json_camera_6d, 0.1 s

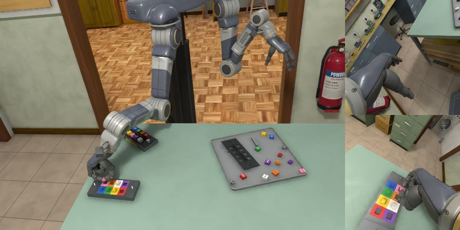R -240 234 1053, 23 89 39, -94 11 31, 4, tips 17 33 106, 18 59 108, 6 45 63, -10 43 56, -22 42 51. L 494 -230 1381, 12 82 56, -72 -31 62, 96, tips 15 12 123, 21 -106 124, 4 -106 125, -13 -107 122, -28 -104 102. Base. Camera 775, -12 -82 -55
{"right": {"position": [-0.240, 0.234, 1.053], "rotation": [-0.238, 0.437, -0.868, -0.943, 0.110, 0.314], "gripper": 0.004, "thumb": [0.017, 0.033, 0.106], "index": [0.018, 0.059, 0.108], "middle": [0.006, 0.045, 0.063], "ring": [-0.010, 0.043, 0.056], "little": [-0.022, 0.042, 0.051]}, "left": {"position": [0.494, -0.230, 1.381], "rotation": [-0.680, 0.479, -0.555, -0.722, -0.310, 0.618], "gripper": 0.096, "thumb": [0.015, 0.012, 0.123], "index": [0.021, -0.106, 0.124], "middle": [0.004, -0.106, 0.125], "ring": [-0.013, -0.107, 0.122], "little": [-0.028, -0.104, 0.102]}, "base": [0.000, 0.000, 0.000]}

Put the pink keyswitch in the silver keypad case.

{"right": {"position": [-0.239, 0.240, 1.057], "rotation": [-0.245, 0.436, -0.866, -0.942, 0.106, 0.319], "gripper": 0.000, "thumb": [0.017, 0.038, 0.103], "index": [0.019, 0.052, 0.105], "middle": [0.006, 0.044, 0.063], "ring": [-0.010, 0.043, 0.055], "little": [-0.021, 0.042, 0.052]}, "left": {"position": [0.494, -0.230, 1.381], "rotation": [-0.680, 0.478, -0.555, -0.722, -0.310, 0.619], "gripper": 0.096, "thumb": [0.015, 0.012, 0.123], "index": [0.021, -0.106, 0.124], "middle": [0.004, -0.106, 0.125], "ring": [-0.013, -0.107, 0.122], "little": [-0.028, -0.104, 0.102]}, "base": [0.000, 0.000, 0.000]}
